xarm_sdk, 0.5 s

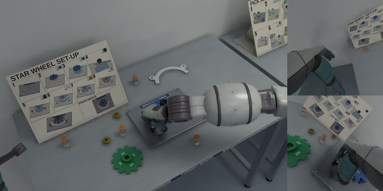R 731 -401 11, 1 -2 -100, 99 -14 1, 6, tips 24 38 133, 27 73 135, 9 56 79. L 777 144 314, 0 1 -100, -100 -1 0, 119, tips 22 14 152, 30 -130 154, 6 -130 154. Camera 267 107 946, 49 -49 -72, -75 -66 -6
right.set_servo_cartesian([730.8, -401.2, 10.9, 179.2, 0.8, 82.0])
right.set_gripper_position(43)
right.move_thumb(24.3, 38.3, 133.3)
right.move_index(26.8, 73.2, 134.8)
right.move_middle(8.9, 56.1, 79.0)
left.set_servo_cartesian([777.3, 144.0, 314.4, -179.9, 0.4, -89.6])
left.set_gripper_position(850)
left.move_thumb(21.5, 13.5, 151.9)
left.move_index(29.9, -129.7, 153.6)
left.move_middle(5.8, -130.2, 154.5)

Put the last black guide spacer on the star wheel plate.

right.set_servo_cartesian([732.6, -405.7, 30.7, 179.2, 0.8, 82.0])
right.set_gripper_position(81)
right.move_thumb(24.6, 32.9, 134.0)
right.move_index(26.2, 77.5, 134.9)
right.move_middle(8.9, 56.1, 79.1)
left.set_servo_cartesian([777.6, 143.7, 314.4, -179.9, 0.4, -89.6])
